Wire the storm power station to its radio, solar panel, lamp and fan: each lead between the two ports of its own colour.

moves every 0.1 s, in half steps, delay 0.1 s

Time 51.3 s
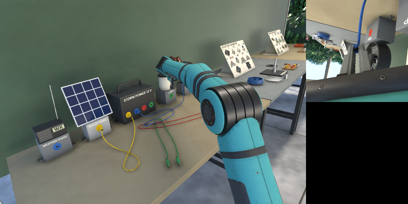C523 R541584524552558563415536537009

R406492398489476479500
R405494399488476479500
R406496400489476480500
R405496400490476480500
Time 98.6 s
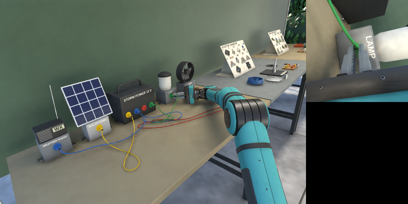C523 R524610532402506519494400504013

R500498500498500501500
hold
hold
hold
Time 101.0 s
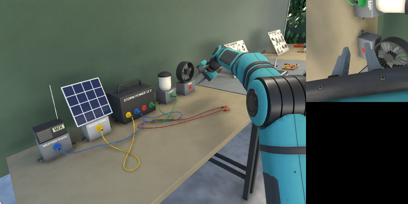C523 R560584520460571557443432545030

R553504467491528464500
R552510466490528464500
R551514467489530464500
R551518466490530463500
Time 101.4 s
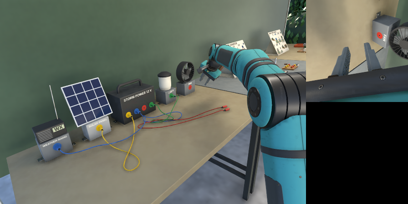C523 R570586514486581558439447559030

R548524469489530463500
R547526468491530463500
R546528469489530464500
R545534468490530463500
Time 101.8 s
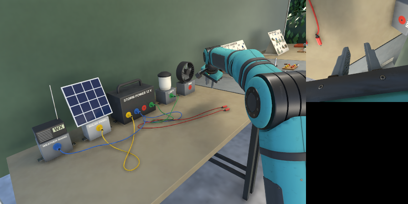C523 R578590509514584553441464573030

R543538468490530464500
R542542469489530465500
R540546469489530463500
R538550470489530465500
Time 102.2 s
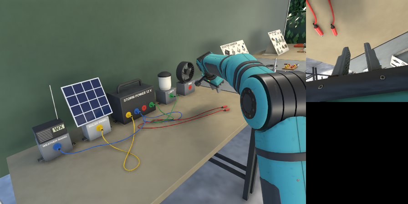C523 R586597504540581543449480584030

R535554472491530464500
R535552473490528468500
R528548478492524472500
R521534483492518477500
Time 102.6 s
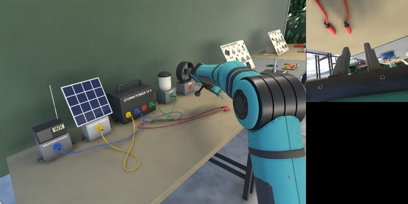C523 R592606500562572530462495592030

R511520487
hold
hold
hold
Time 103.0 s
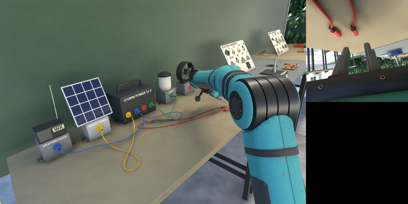C523 R594610498569568524467500594030

hold
R503508499
R504522499500496500500
R508538501500494500500
R510544501500494500500
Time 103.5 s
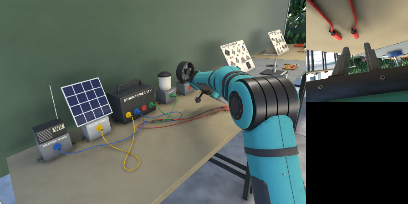C523 R594613499569568525466500594030

R512542502500496500500
R510532502
R506518500500498500500
hold
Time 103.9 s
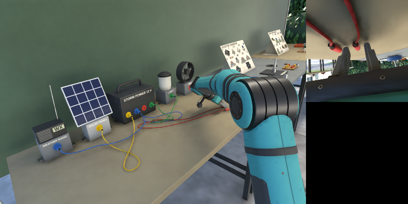C523 R596620499568568526464500593030

hold
R501496498500500500470
hold
hold
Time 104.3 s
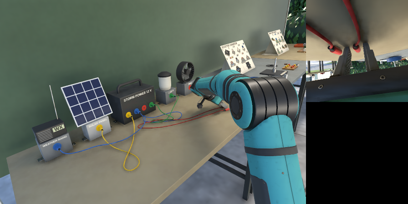C523 R596620499568568527463500593015

hold
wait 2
R497476497
R496452500500496500500
R490426509500484500500
